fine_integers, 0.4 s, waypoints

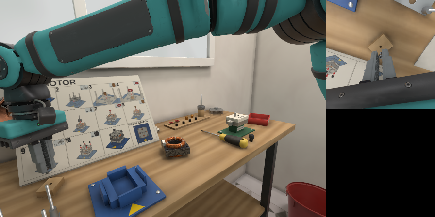R 470 718 67, 0 0 -100, -71 71 0, 8. Camera 72 581 262, 90 -38 -22, -40 -91 -5
47021,71829,6716,-12028,29007,-43,796

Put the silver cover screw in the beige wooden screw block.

46945,71824,3035,-12028,29009,-47,0
